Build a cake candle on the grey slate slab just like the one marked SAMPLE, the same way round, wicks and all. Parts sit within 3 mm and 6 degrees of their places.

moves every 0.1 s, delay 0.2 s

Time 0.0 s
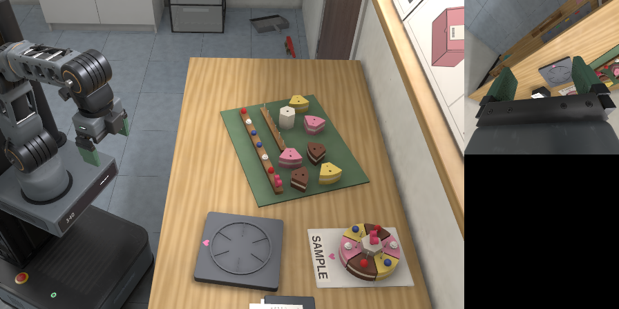C546 R432675428499600499545501589094e368655475

hold
B504500504
B514500515
B528501532
R502501500 B542502548
B553503559
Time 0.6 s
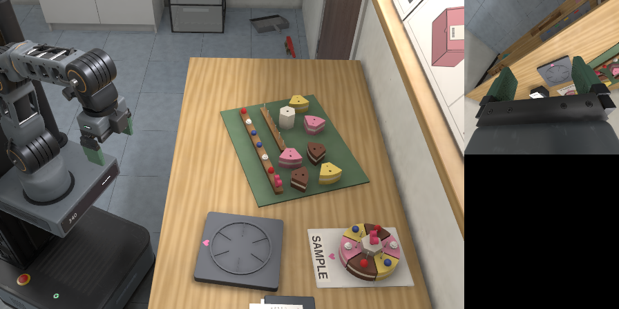C546 R437675428500600499543501590094e370655475

B560504565
R501500501 B564504569
B563504567
B559503563
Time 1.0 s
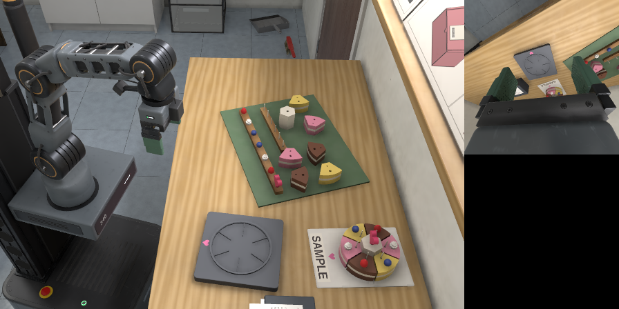C546 R468676438500600499527501596094e392655472

B551503556
B541502544
B528501530
R499499499 B513501512
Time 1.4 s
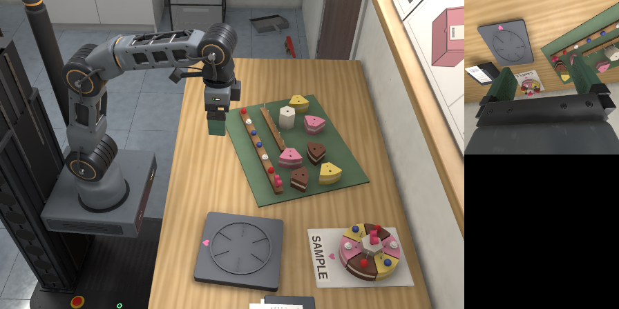C546 R497675453500600499509501600094e417655473

R498499498
hold
hold
hold
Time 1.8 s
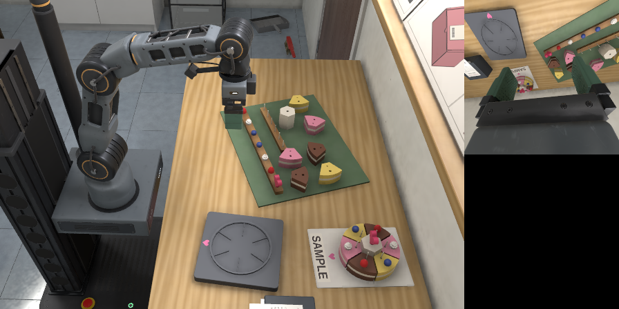C546 R503675456500600499506501600094e425655474

R502502500499498500465 B500500500
R505505500498495501500
R514514500495487503500
R523524499491478506500
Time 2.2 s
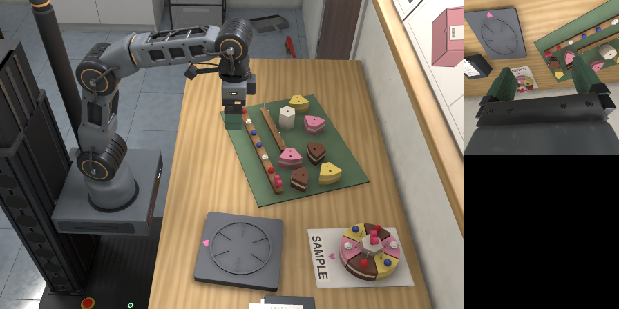C546 R503676456500600498504502600094e425655474

R533534499487470508500
R538540499485464510500
R541543500485462512500
R542544500485462513500
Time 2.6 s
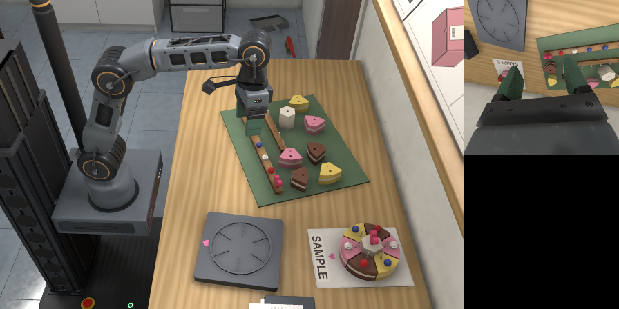C546 R514687455493598483469514594064e433657474

R542544501486463514500
R541543502486463515500
R541544503486464516500
R540544503487466516500
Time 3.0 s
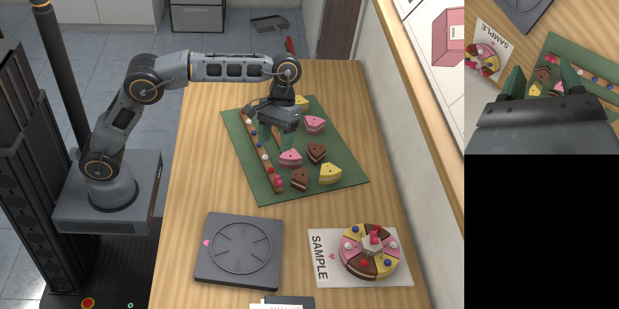C546 R531705456490591459423519560059e449664476

R534539503489471515500
R527531502491477512500
R517519502494485507500
R509510501496493503500
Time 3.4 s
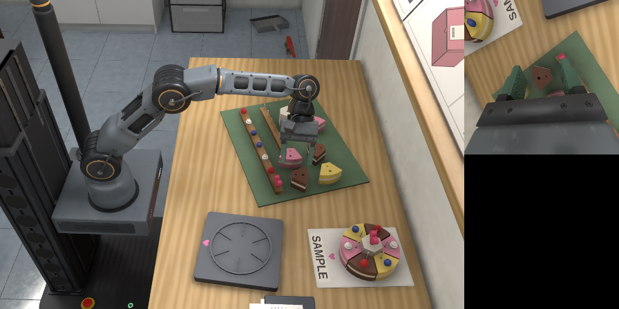C546 R546722457493580440402504517059e463675481

R503503500498497501500
hold
hold
hold
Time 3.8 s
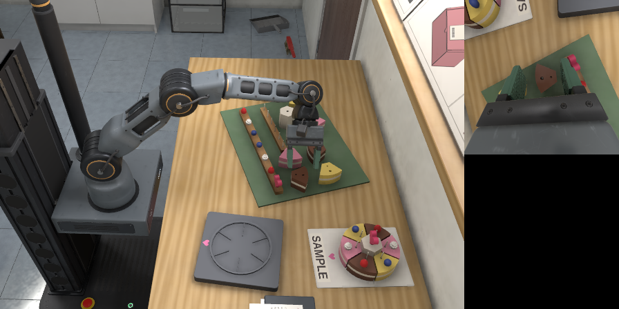C546 R550726457496576435400500506059e467679482

R500503500
R499507501
R499513502
R499517503
R500520502
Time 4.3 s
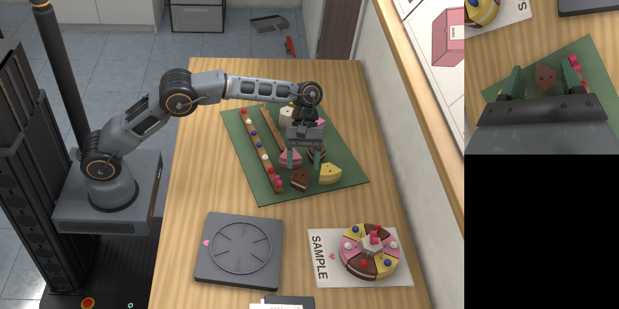C546 R549727457496576435400500506059e467679482

R500519501
R500515501
R500510501
R500505500
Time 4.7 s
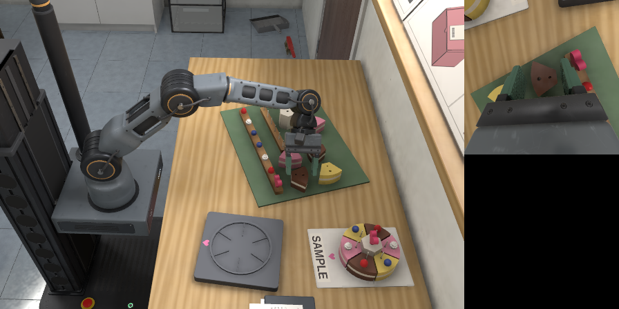C546 R549735458496576435400500506059e468680483

hold
hold
hold
R500500500500500500483
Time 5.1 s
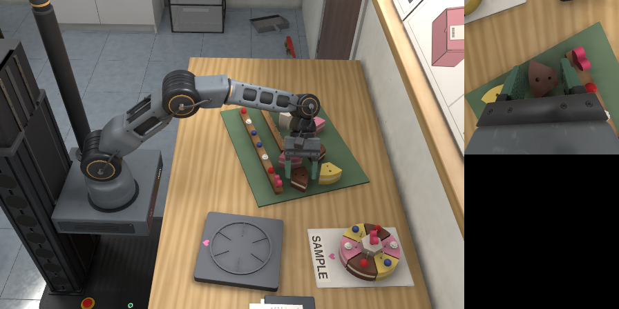C546 R549738458496576436400500506059e469681483

hold
hold
hold
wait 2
R500496500
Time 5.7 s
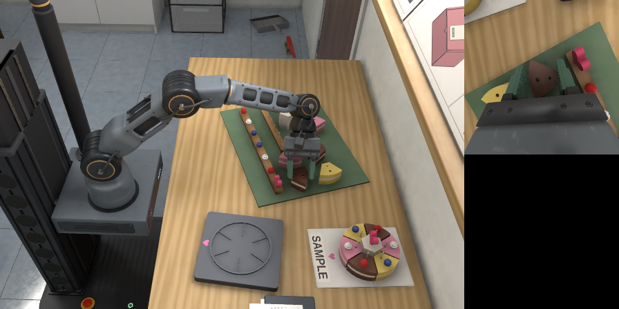C546 R549738458496576435400500506046e469681483

R500491500
R500483500
R500475500
R498472497501498500500
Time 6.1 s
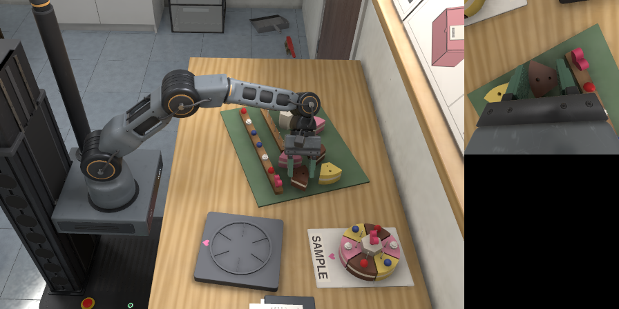C546 R549735458496576436400500506046e468680483

R494475492503494501500
R487479480506486502500
R478482466509476503500
R468487453510468502500
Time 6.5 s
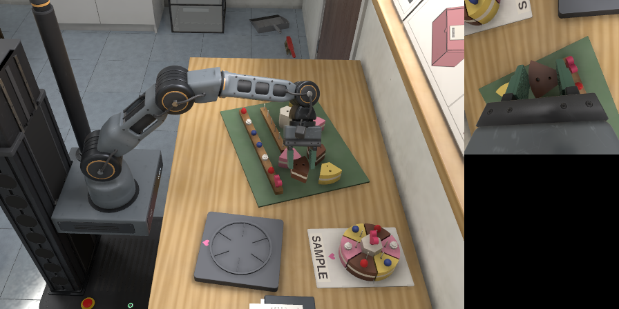C546 R548725456499578438400499500046e465677482

R461493445508463499500
R459501443503463496500
R457509443498465494500
R461516450494472494500
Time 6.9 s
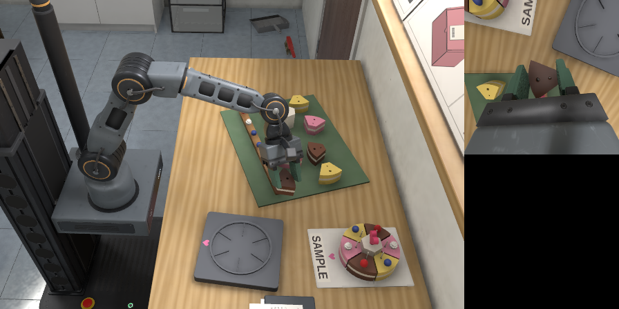C546 R534721436524585453411501455046e444661473

R467519458492479495500
R477516470492486496500
R487510484495492498500
R494505493
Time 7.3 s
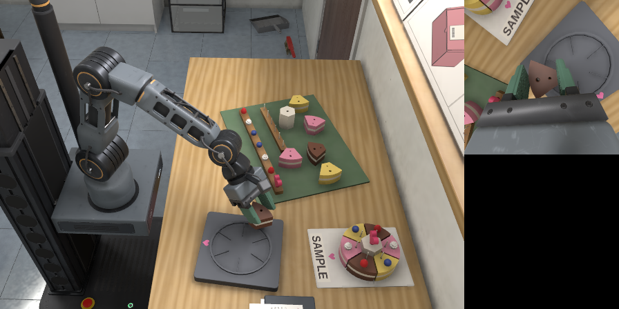C546 R518728416548578460435501424046e424655470

R499501498499499500500
hold
R500500500
hold
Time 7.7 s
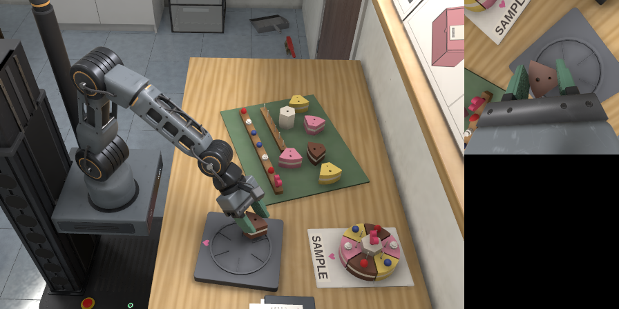C546 R517729414550577460437500422046e423654470

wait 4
R500502501
R499506502
R499508502
R500508501
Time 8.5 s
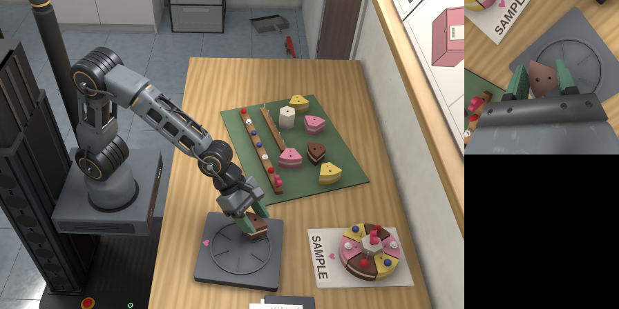C546 R516730414550577460437500422046e423655470

R500507500
R500506500
R500504501
R501502501
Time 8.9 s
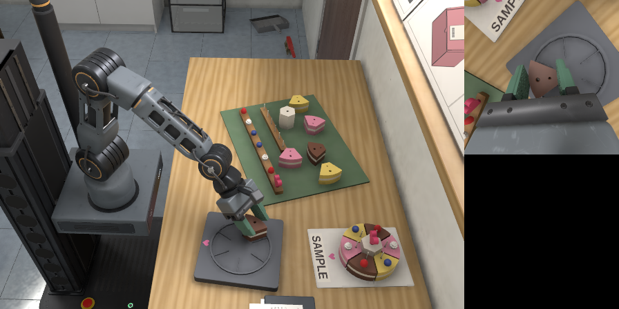C546 R516733414550577460437500422046e424655469

R501501501
R500501500
R500500500500500500500
R500500500
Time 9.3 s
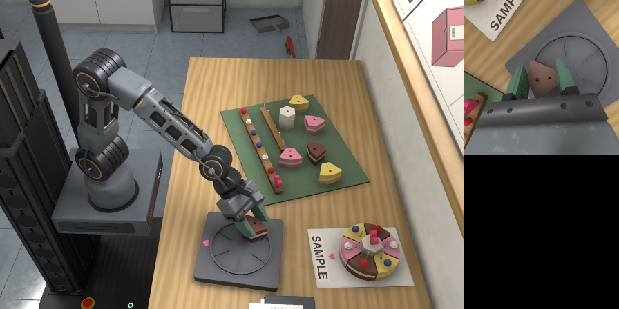C546 R516734414550577460437500422046e425655469

hold
hold
R500500500500500500513
hold
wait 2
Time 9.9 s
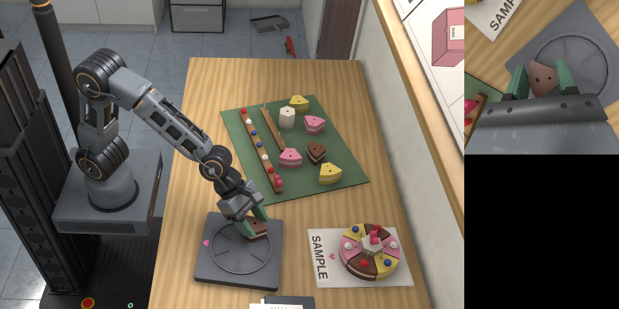C546 R516734414550577460437500422046e425655469

hold
hold
R500497500
R500492500
R500486501
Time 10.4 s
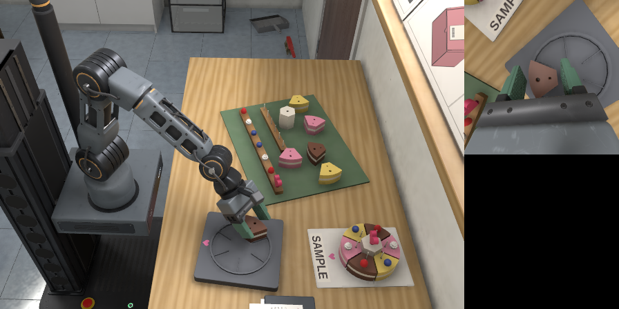C546 R516734414550577460437500422059e425655469

R501482502
R504483508500499500500
R510487519500497500500
R518491535501494501500
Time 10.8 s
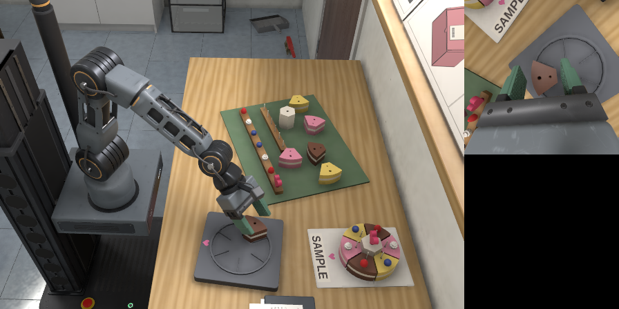C546 R517729415550577459437500422059e423654470

R527491551501492501500
R533491562501490501500
R535493567501490502500
R536496569501490502500
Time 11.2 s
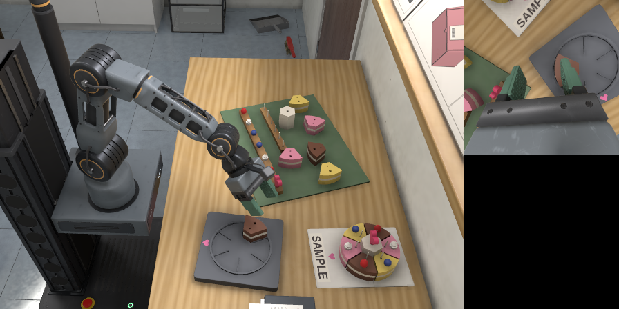C546 R524724428552577464443500418059e423654472

R536498570500491502500
R536499569500492501500
R536501570500493501500
R536504569500494501500
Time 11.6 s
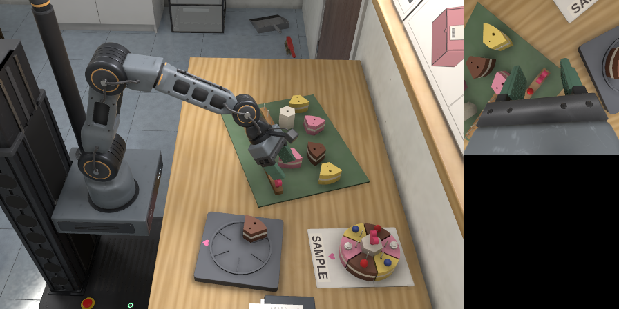C546 R538722456554579471455499411059e431656476

R536506569500495500500
R536508568500496499500
R535510568500498498500
R533511563501499497500
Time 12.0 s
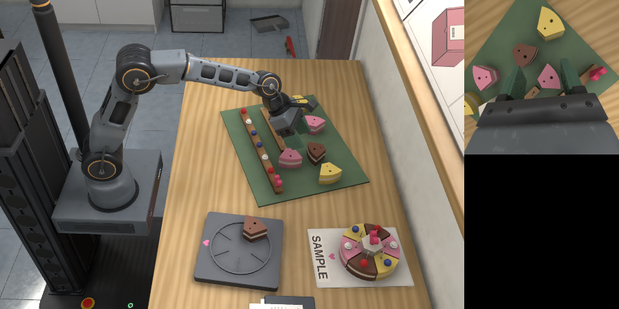C546 R555723489556579476463497407059e448664486

R528510554501499496500
R520508539
R512505522500500498500
R506502509
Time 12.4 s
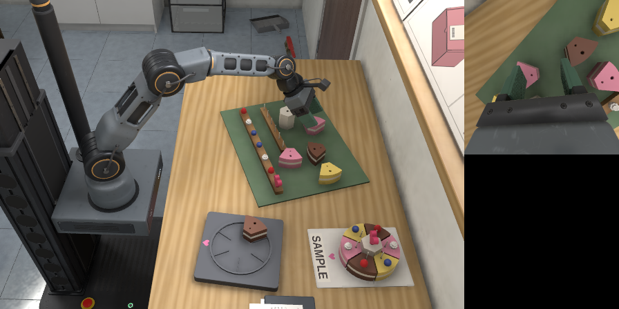C546 R567727511558578477464499407059e458673495

hold
hold
hold
hold
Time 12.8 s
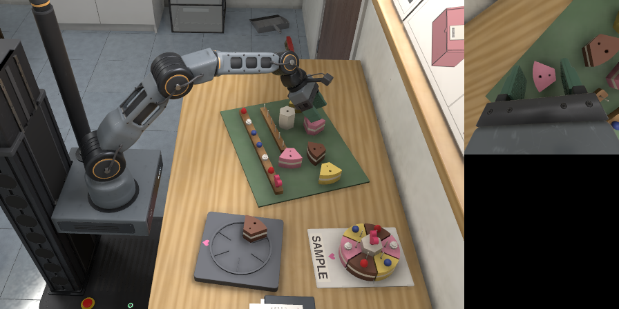C546 R570729517560577477464500407059e462677498

R500504500
R501509500
R501516500
R501519500
R500517500
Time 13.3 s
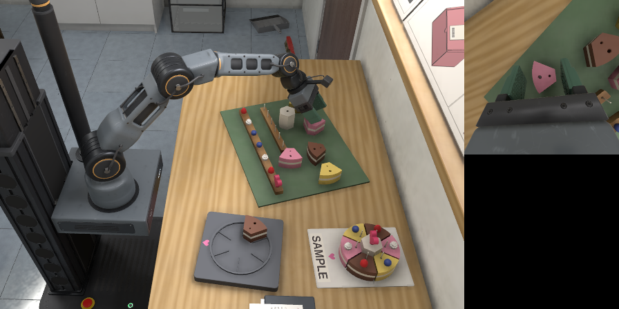C546 R570731517560577477464500407059e462678498

R500512501
R500507500
hold
hold
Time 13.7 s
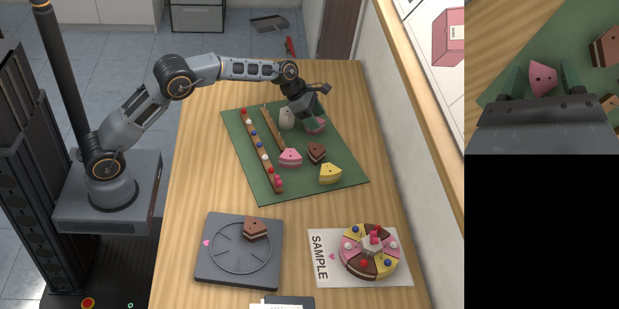C546 R570737517560577477464500407059e463679499

hold
R500499500500500500483
hold
hold
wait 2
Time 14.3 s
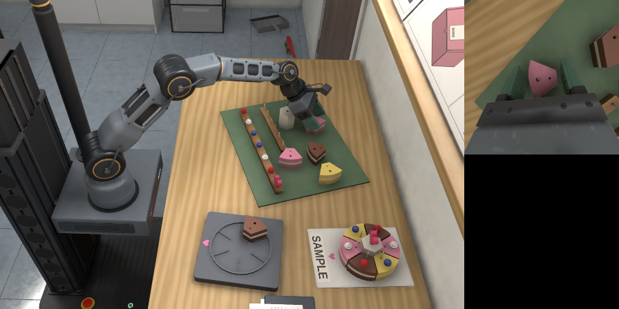C546 R570737517560577477464500407055e463679499

hold
R500499500
R500495500500500500495
R500488500
R499481500
R498477498
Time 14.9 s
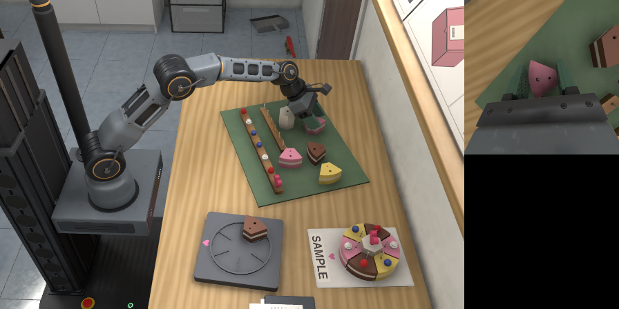C546 R570737517560577477464500407046e463679499

R496477492500502500500
R492481481500505501500
R485484464500510502500
R479485448501515502500
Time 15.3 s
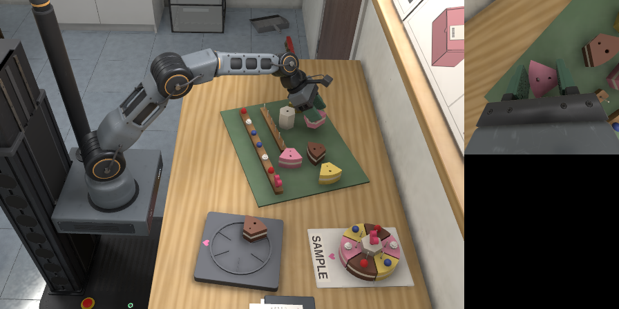C546 R569728516560577476463500407046e461677498

R473485437501519502500
R470486432500520502500
R469488430500522501500
R468490428500523501500
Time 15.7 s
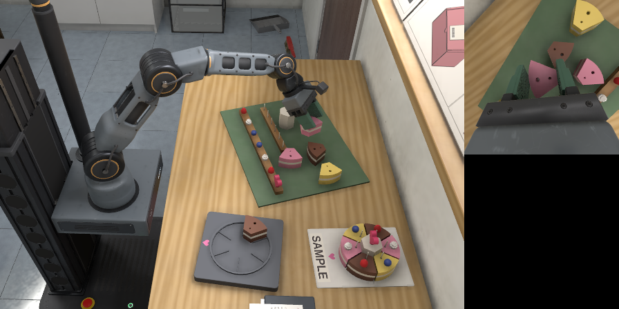C546 R561722497552578466446500416046e455669490

R468493428500524501500
R468494428500524500500
R468497428500525500500
R467499428499526500500
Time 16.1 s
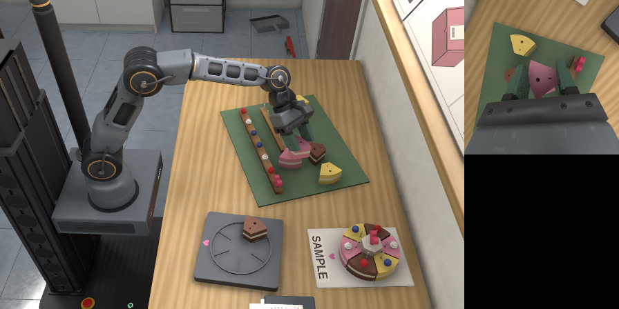C546 R548718467538579452423499437046e446662482

R467502428499527500500
R467503429499527500500
R468506431498527500500
R468508433498526500500
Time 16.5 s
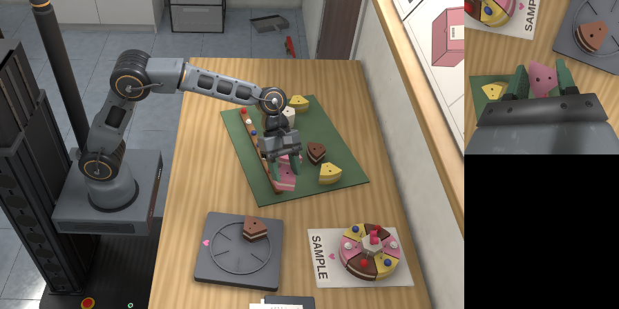C546 R535717438519579441405500469046e442660474

R472509441498523500500
R477508452498518500500
R486506470498512500500
R493503484499506500500
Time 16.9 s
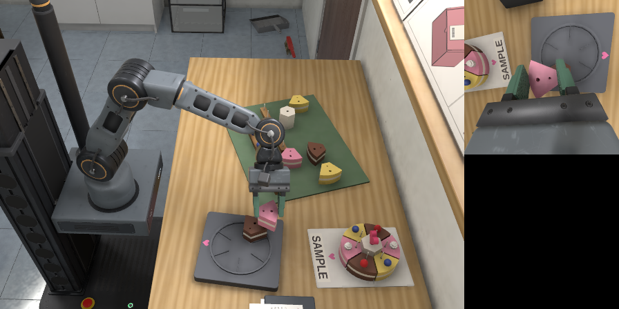C546 R522720411497578437400500504046e444662467

R498501494
R500500498500501500500
R500500500
hold
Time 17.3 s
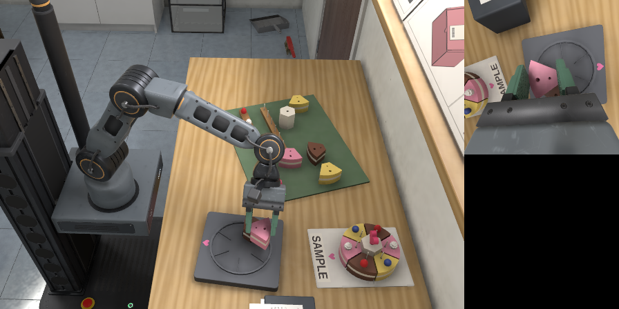C546 R517722402490577437401500515046e445663463

hold
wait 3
R500502499
R500506499499500500500
R500513499
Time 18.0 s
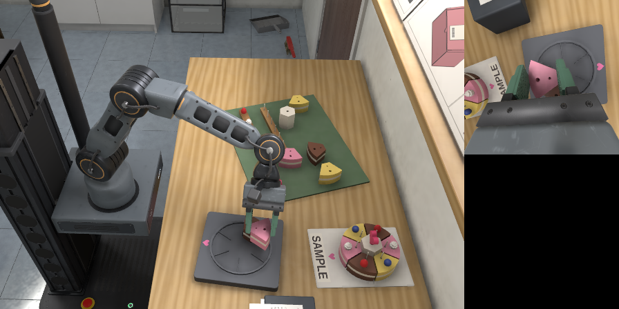C546 R517722402490577437401500516046e445663463

R501518500
R500519500
R500518500
R500515500
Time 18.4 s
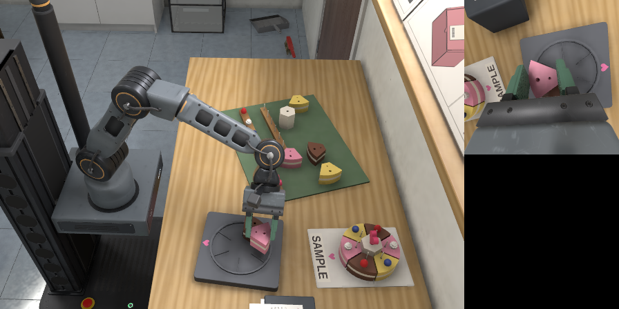C546 R518726402490576436401500516046e446664463

R500512500
R501507500
hold
R501500500
